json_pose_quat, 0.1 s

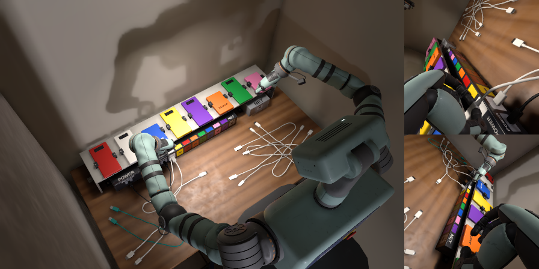R 499 -267 1043, 8 -2 -100, 26 97 0, 11, tips 14 22 90, 14 56 91, 5 37 63. L 560 165 896, 18 0 -98, 3 100 0, 3, tips 15 -27 91, 15 -48 92, 6 -38 52. Base. Camera -61 446 2074, 44 -32 -84, -56 -83 2
{"right": {"position": [0.499, -0.267, 1.043], "rotation": [0.043, 0.129, 0.991, -0.003], "gripper": 0.011, "thumb": [0.014, 0.022, 0.090], "index": [0.014, 0.056, 0.091], "middle": [0.005, 0.037, 0.063]}, "left": {"position": [0.560, 0.165, 0.896], "rotation": [0.091, 0.014, 0.996, -0.001], "gripper": 0.003, "thumb": [0.015, -0.027, 0.091], "index": [0.015, -0.048, 0.092], "middle": [0.006, -0.038, 0.052]}, "base": [0.000, 0.000, 0.000]}

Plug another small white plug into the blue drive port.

{"left": {"rotation": [0.092, 0.013, 0.996, 0.000], "gripper": 0.000, "thumb": [0.015, -0.032, 0.088], "index": [0.016, -0.042, 0.089], "middle": [0.006, -0.037, 0.053]}}
